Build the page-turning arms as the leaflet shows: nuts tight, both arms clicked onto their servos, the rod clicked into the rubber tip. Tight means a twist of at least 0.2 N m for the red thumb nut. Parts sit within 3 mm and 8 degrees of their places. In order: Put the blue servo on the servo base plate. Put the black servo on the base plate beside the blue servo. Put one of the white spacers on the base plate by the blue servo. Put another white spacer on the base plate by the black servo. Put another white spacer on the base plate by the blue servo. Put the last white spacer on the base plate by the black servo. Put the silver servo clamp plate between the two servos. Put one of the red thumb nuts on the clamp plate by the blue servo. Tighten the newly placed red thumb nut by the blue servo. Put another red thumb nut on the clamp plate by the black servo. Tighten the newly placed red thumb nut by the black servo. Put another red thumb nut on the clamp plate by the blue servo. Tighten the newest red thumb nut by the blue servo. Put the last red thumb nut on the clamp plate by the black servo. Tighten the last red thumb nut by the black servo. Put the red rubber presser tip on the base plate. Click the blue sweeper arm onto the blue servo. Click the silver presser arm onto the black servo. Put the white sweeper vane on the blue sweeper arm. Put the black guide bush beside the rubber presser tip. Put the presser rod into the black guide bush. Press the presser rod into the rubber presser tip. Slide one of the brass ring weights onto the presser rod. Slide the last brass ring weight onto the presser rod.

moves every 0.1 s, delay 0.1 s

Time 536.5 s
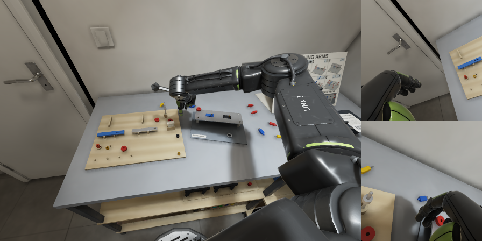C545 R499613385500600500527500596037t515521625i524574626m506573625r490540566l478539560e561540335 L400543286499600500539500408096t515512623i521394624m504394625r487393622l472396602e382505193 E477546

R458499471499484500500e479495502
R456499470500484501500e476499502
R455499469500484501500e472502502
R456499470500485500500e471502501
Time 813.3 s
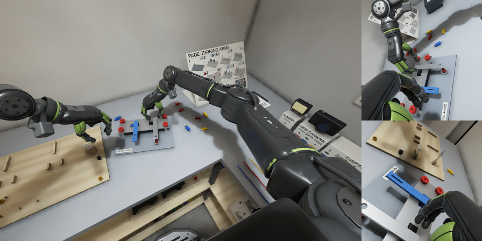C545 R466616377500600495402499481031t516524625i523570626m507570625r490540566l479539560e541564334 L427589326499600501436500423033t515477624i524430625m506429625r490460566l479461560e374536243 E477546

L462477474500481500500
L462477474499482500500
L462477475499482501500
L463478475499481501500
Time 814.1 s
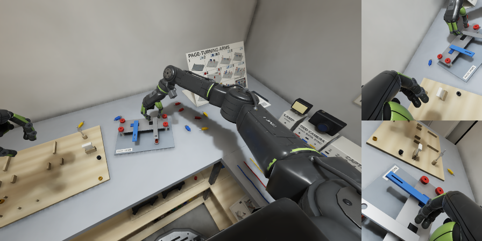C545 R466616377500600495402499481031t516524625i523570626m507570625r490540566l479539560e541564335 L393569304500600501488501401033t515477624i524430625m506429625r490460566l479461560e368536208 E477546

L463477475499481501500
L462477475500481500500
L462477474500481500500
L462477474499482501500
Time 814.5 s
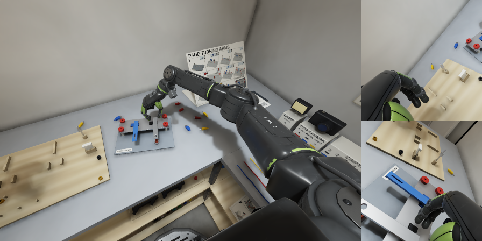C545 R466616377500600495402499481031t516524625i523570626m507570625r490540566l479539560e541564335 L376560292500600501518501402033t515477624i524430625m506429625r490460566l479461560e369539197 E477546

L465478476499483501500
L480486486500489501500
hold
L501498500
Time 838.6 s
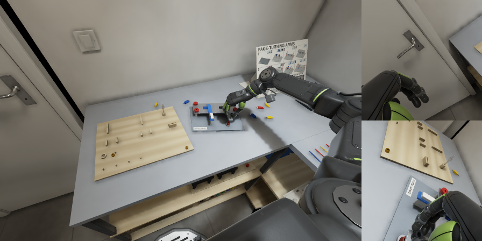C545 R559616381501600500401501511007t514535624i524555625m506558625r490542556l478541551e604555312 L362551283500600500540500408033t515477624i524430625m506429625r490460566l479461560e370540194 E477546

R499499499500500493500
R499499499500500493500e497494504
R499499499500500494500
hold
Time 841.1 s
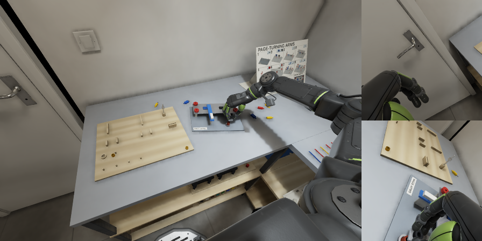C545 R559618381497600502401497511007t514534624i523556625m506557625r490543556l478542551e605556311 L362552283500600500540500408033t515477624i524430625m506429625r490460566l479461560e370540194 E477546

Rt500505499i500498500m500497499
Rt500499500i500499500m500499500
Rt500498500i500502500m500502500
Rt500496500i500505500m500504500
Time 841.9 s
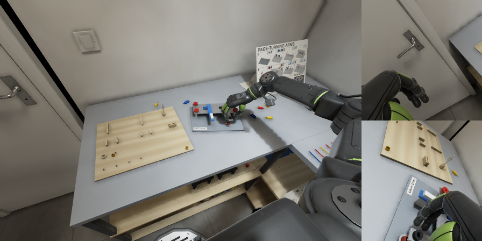C545 R559618381498600502401497511025t515526625i524566625m506566625r490541559l478541554e605556311 L362552283500600500540500408033t515477624i524430625m506429625r490460566l479461560e370540194 E477546

Rr500499504l500499504
Rr500501503l501499504
R497493500500501500500t500501500r500501503
R489483502500504500500
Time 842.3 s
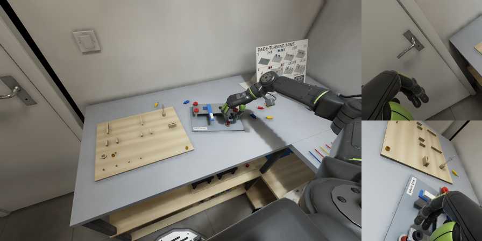C545 R559618381498600502401497511026t515526624i523567625m506567625r490540565l479539559e605555311 L362552283500600500540500408033t515477624i524430625m506429625r490460566l479461560e370540194 E477546

R478481504500508500500l500500501
R466488506500513500500r500500501
R459494507500515500500
R459496507500516500500
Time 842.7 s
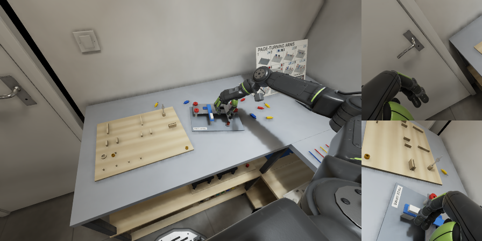C545 R548613383498600502403498526026t515526624i523567625m506567625r490540566l479539560e604554312 L362552283500600500540500408033t515477624i524430625m506429625r490460566l479461560e370540194 E477546

R459495508500516500500
R457495508500516500500e485496514
R453495509500516500500e479493519
R449495510500516500500e473496521
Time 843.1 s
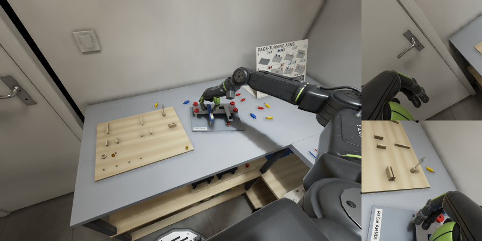C545 R529611387499600502412498548026t515527624i523567625m506567625r490540566l479539560e599554317 L362552283500600500540500408033t515477624i524430625m506429625r490460566l479461560e370540194 E477546

R447495510500516500500e469496522
R447495510500517500500e466496521
R451495510500517500500e463498520
R453493509500516500500e461496518
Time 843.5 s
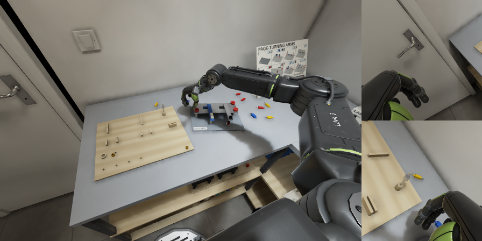C545 R506609392500600501426499568026t515527624i523567625m506567625r490540566l479539560e585552327 L362552283500600500540500408033t515477624i524430625m506429625r490460566l479461560e370540194 E477546

R457496508500516500500e460495516
R461497507500517500500e462498512
R461495508500517501500e458499511
R459496508500516501500
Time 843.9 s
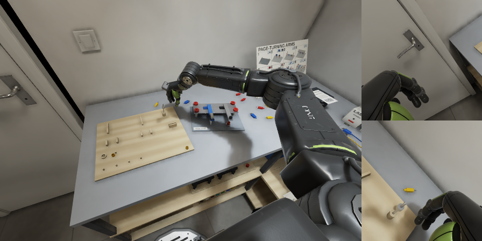C545 R488608396500600501445499584026t515527624i523567625m506567625r490540566l479539560e568550334 L362552283500600500540500408033t515477624i524430625m506429625r490460566l479461560e370540194 E477546

R465502507500513500500
R479511504501508500500
R493514501
R500507500500501500500
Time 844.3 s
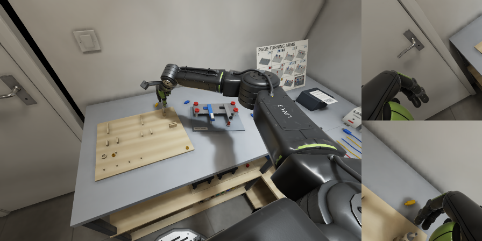C545 R475611398500600500459500591026t515527624i523567625m506568625r490540566l479539560e551551337 L362552283500600500540500408033t515477624i524430625m506429625r490460566l479461560e371540194 E477546

hold
hold
hold
R500507500
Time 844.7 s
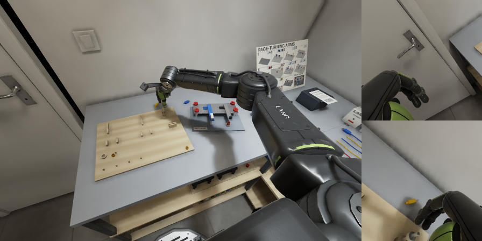C545 R475612398500600500460500592026t515527624i523567625m506568625r490540566l479539560e550553337 L362552283500600500540500408033t515477624i524430625m506429625r490460566l479461560e370540194 E477546

R501514500500499501500
R502515500
R502509500501500501500
R501504499
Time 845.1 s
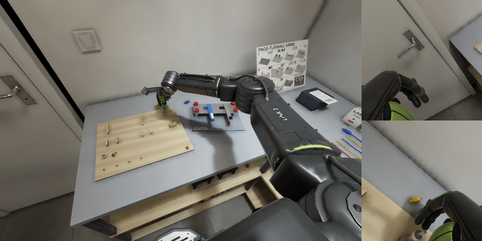C545 R475617399499600500459500591026t515527624i523567625m506568625r490540566l479539560e550555336 L362552283500600500540500408033t515477624i524430625m506429625r490460566l479461560e370540194 E477546

hold
hold
Rt500505500i500496500m500496500
hold
Rt500505500i500496500m500496500
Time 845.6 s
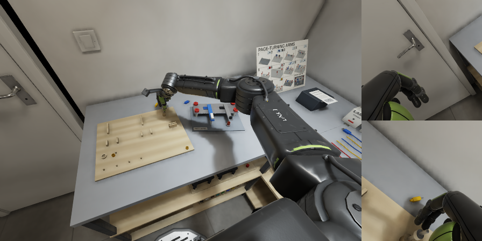C545 R475618399499600501459499591022t515529625i523566625m506566625r490540566l479539560e550556336 L362552283500600500540500408033t515477624i524430625m506429625r490460566l479461560e370540194 E477546

Rt500505500i500495500m500496500
Rt500504500m500496500
Rt500505500i500495500m500496500
Rt500505500i500495500m500496500
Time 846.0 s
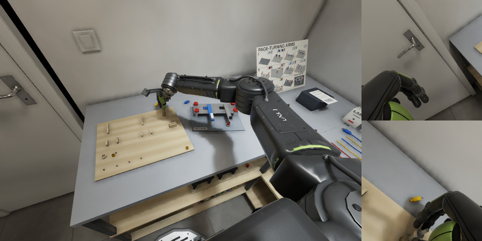C545 R475618399499600501459499591011t515534625i524560625m506561625r490540566l479539560e550556336 L362552283500600500540500408033t515477624i524430625m506429625r490460566l479461560e370540194 E477546

Rt499500500i500495500m500501500
Rm500501500
Rt500506498i500499499m500498499
Rt502510497i499499499m500496499r500500497l501500498
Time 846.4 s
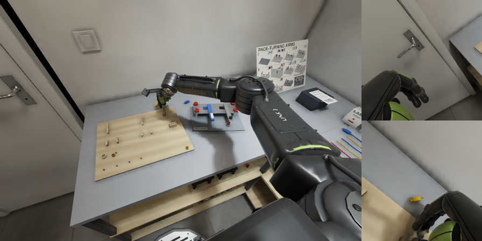C545 R475618399499600501459499591010t514534625i524556626m506561625r490540566l479539560e550556336 L362552283500600500540500408033t515477624i524430625m506429625r490460566l479461560e370540194 E477546

Rt502507498i500500499m500497499l501500497
Ri499498499
Rt500506499m500496499r500500497l500500498
Rt500506498i499497499l500500498
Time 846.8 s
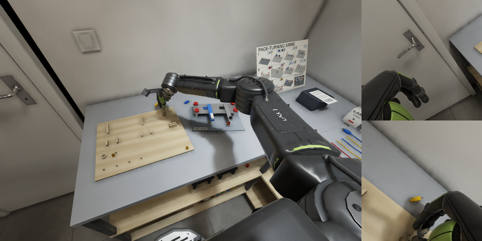C545 R475618399499600501459499591008t516536624i524558625m506560625r491540563l479539557e550556336 L362552283500600500540500408033t515477624i524430625m506429625r490460566l479461560e370540194 E477546

Rr500500497
Rr499501498l500501498
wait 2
R502499500r500501499l500501499
hold
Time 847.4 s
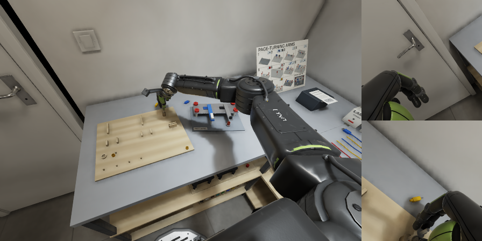C545 R475618399499600501459499591007t516536624i523558625m506560626r490541560l479540554e550556336 L362552283500600500540500408033t515477624i524430625m506429625r490460566l479461560e370540194 E477546

hold
hold
R502497499
R502492499
R501479499e501488501
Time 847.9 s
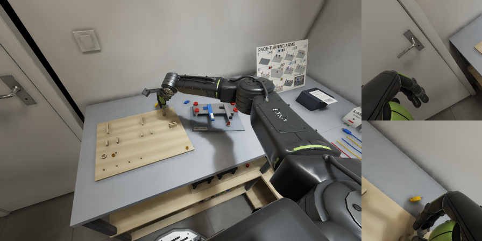C545 R475618399499600501459499591007t516536624i523558625m506560626r490542559l478541553e550556336 L362552283500600500540500408033t515477624i524430625m506429625r490460566l479461560e370540194 E477546

R502469499e503482501
R509468498500498500500
R518475496500495500500
R529483494500491500500
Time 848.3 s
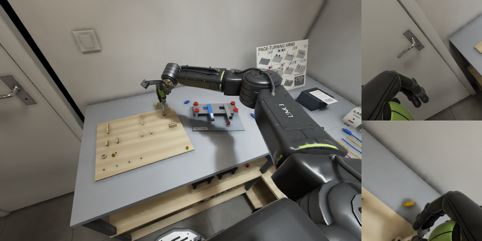C545 R476607398499600501458499591007t516536624i523558625m506560626r490542559l478541553e553550337 L362552283500600500540500408033t515477624i524430625m506429625r490460566l479461560e370540194 E477546

R537490492500487500500
R540494491500484500500m500495498
R540496491501484500500t500507498r500501499
R541497491501484500500t500508498i500496499m500495497l500500499
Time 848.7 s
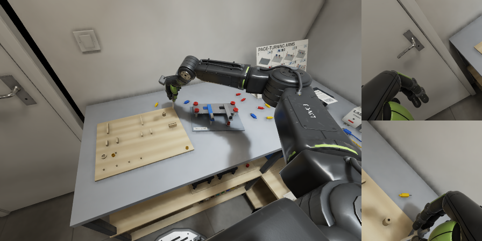C545 R490602395499600502442498582007t516536624i523558625m506560626r490542559l478541553e569548334 L362552283500600500540500408033t515477624i524430625m506429625r490460566l479461560e370540194 E477546

R544497490500484501500r500501498l500501498
R549496489500485501500e538500481
R552496488500485500500i499497499r500501498
R553495488500484500500
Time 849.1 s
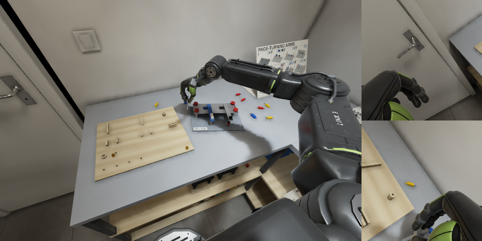C545 R509601391498600503425497566007t516536624i524557625m507560625r490543557l478542552e587550326 L362552283500600500540500408033t515477624i524430625m506429625r490460566l479461560e370540194 E477546

R553497488500484500500
R550495489501484500500
R547496490501484500500
R543496491500484500500
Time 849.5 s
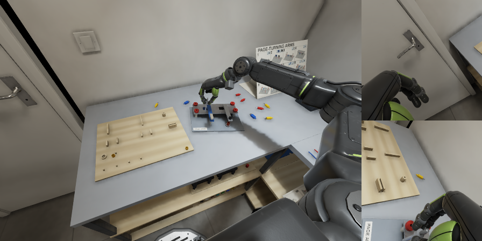C545 R532600387497600504411496546007t515536624i524557625m507560625r490543556l478542551e600551316 L362553283500600500540500408033t515477624i524430625m506429625r490460566l479461560e370540194 E477546

R540497491500484500500
R540497491500484501500
R540497490500485501500
R533502492500488500500
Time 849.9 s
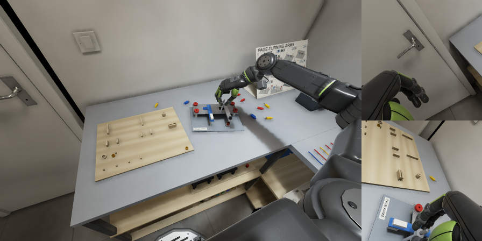C545 R552599382495600504402494521007t515536624i524557625m507560625r490543556l478542551e607551309 L362553283500600500540500408033t515477624i524430625m506429625r490460566l479461560e370540194 E477546

R523508494500492499500
R512510497500496499500
R504509499
hold
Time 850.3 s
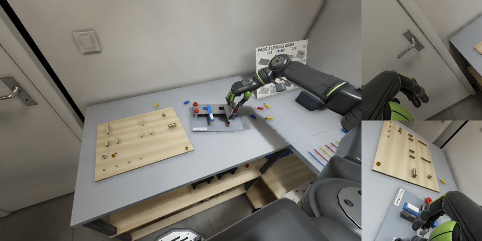C545 R560602381495600504401495511007t515536624i524557625m507560625r490543556l478542551e607552309 L362553283500600500540500408033t515477624i524430625m506429625r490460566l479461560e369540194 E477546

R500500499500500500500
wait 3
R500499499
R499499499
hold
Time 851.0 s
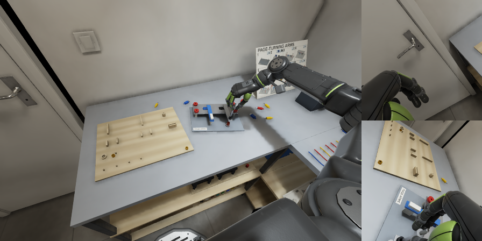C545 R560603381495600503401495511007t515536624i524557625m507560625r490543556l478542551e607552309 L362553283500600500540500408033t515477624i524430625m506429625r490460566l479461560e370540194 E477546

hold
hold
R500499499499500499500
hold
R499499499498500498500
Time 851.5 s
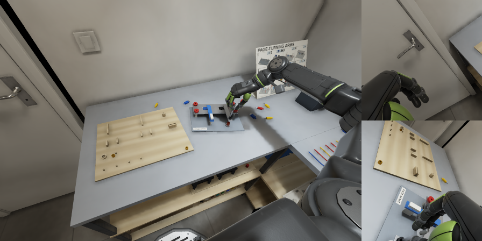C545 R560603381496600503401495511007t515536624i524557625m507560625r490543556l478542551e607552309 L362553283500600500540500408033t515477624i524430625m506429625r490460566l479461560e370540194 E477546

R499499499498500498500
hold
hold
R501500499
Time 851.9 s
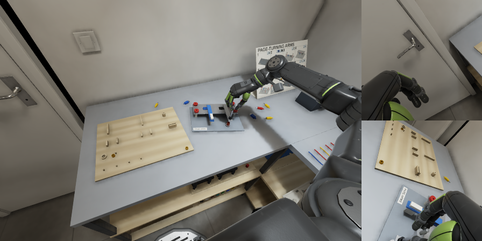C545 R560603381498600501401498511007t515536624i524557625m507560625r490543556l478542551e606552310 L362553283500600500540500408033t515477624i524430625m506429625r490460566l479461560e370540194 E477546

hold
R500501498
R500501498500500499500
hold
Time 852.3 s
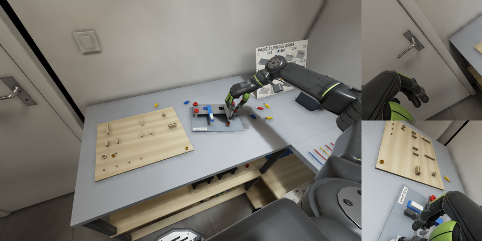C545 R560604380498600501401498511007t515536624i524557625m507560625r490543556l478542551e606552310 L362553283500600500540500408033t515477624i524430625m506429625r490460566l479461560e370540194 E477546

R500500499
R500504499
R500507499
hold
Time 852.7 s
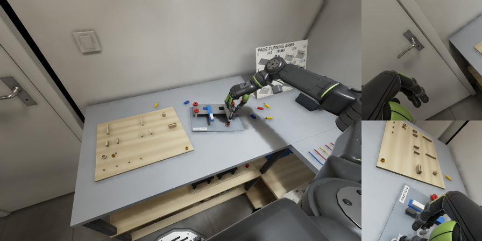C545 R560606380499600501401499511007t515536624i524557625m507560625r490543556l478542551e606553310 L362553283500600500540500408033t515477624i524430625m506429625r490460566l479461560e370540194 E477546

hold
hold
R500505499
R500511499
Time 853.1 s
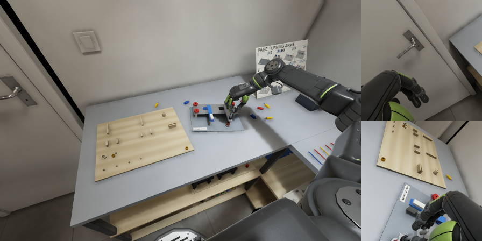C545 R560607381499600501401499511007t515536624i524557625m507560625r490543556l478542551e606553310 L362553283500600500540500408033t515477624i524430625m506429625r490460566l479461560e370540194 E477546

R500514499
R501513499e499501502
R501508499e500498500
R500503499501500501500
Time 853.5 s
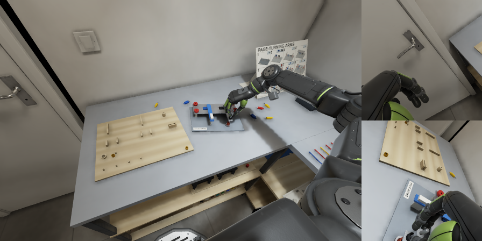C545 R560613380499600500401499511007t515536624i524557625m507560625r490543556l478542551e605554311 L362552283500600500540500408033t515477624i524430625m506429625r490460566l479461560e370540194 E477546

R500502498
R501503498501500501500
R501504499
R500505499501500500500
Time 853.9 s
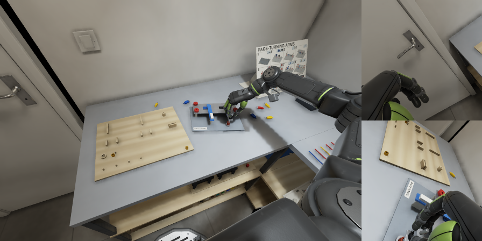C545 R560614380497600502401497511007t515536624i524557625m507560625r490543556l478542551e606553311 L362552283500600500540500408033t515477624i524430625m506429625r490460566l479461560e370540194 E477546

R500503499
hold
hold
Rt500504499i500499500m500498499
Rt500501500i500499500m500499500
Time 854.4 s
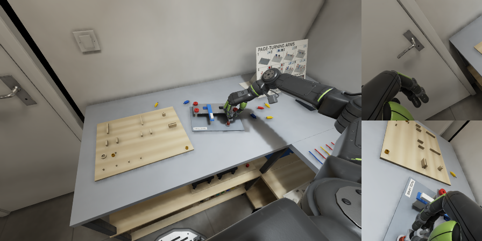C545 R560615380497600502401497511007t515536624i524557625m507560625r490543556l478542551e606554310 L362552283500600500540500408033t515477624i524430625m506429625r490460566l479461560e370540194 E477546

R500500499t500498500i500502500m500502500
Rt500496500i500504500m500504500
Rt500490500i500510500m500509500r500499502l500499501
Ri500510500m500509500r500498505l501497503
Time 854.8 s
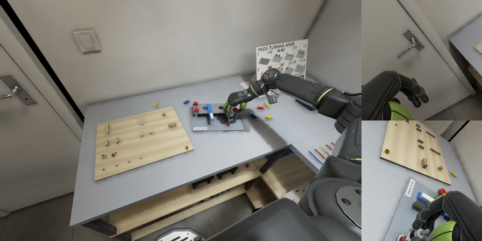C545 R560615380498600502401497511013t515533625i524560625m507563625r490543556l478542551e606554310 L362552283500600500540500408033t515477624i524430625m506429625r490460566l479461560e370540194 E477546

Rt500494500i500506500m500503500r500499504l500499503
Rr500497504l501499506
R500492499r500498504
R500480499499500499500l501499504
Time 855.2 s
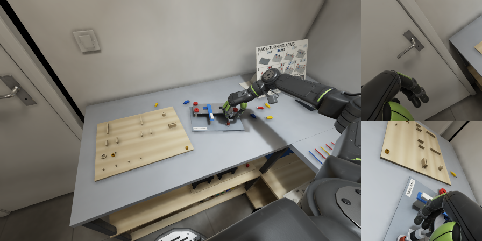C545 R560615380498600502401497511027t515526625i524567625m507568625r490540561l478540556e606554310 L362552283500600500540500408033t515477624i524430625m506429625r490460566l479461560e370540194 E477546

R499474499499500498500t500501500l500500502
R496476500r500500502l500500501
R491484501499500499500
R485493502
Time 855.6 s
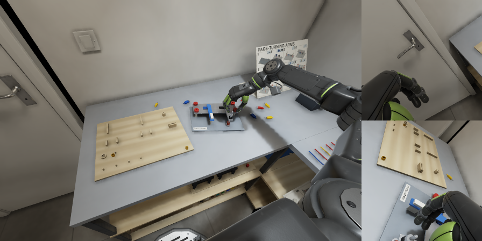C545 R559606381499600501401499511026t515526625i524567625m507567625r490539565l479539559e606552310 L362552283500600500540500408033t515477624i524430625m506429625r490460566l479461560e370540194 E477546

R486498502r500501501
hold
hold
hold
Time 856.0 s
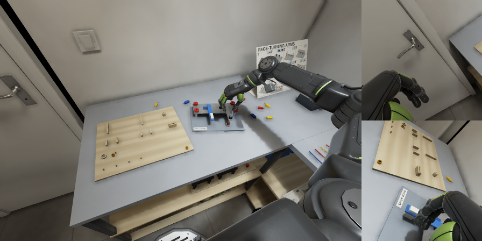C545 R555605381500600500401500511026t515527625i524567625m507567625r490540566l479539559e604552312 L362552283500600500540500408033t515477624i524430625m506429625r490460566l479461560e370540194 E477546

hold
R500499499
R500500500
R499502501
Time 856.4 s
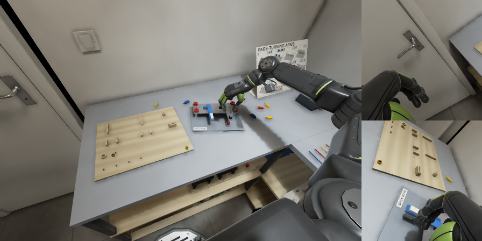C545 R555605381500600500401500511026t515527625i524567625m507567625r490540566l479539559e604552313 L362552283500600500540500408033t515477624i524430625m506429625r490460566l479461560e370540194 E477546

R499503501
R500503500
R501503499
R500502499
